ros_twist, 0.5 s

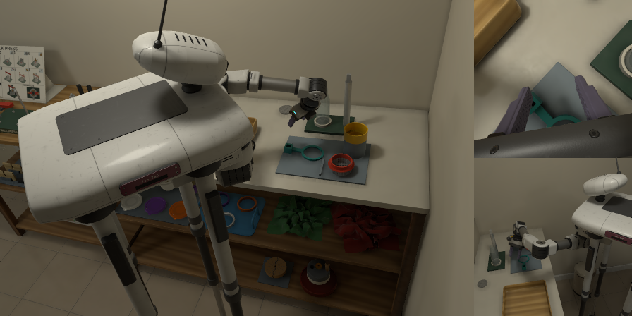R 642 278 127, -8 51 -86, 99 17 0, 58. Base. Camera -76 -905 1104, 27 72 -64, 89 -44 -12

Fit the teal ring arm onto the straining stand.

twist: {linear: {x: -0.072, y: -0.031, z: -0.045}, angular: {x: -0.05, y: -0.03, z: 0.69}}
gripper: {position: 0.058}
cmd_vel: {linear: {x: 0.000, y: 0.000}, angular: {z: 0.000}}
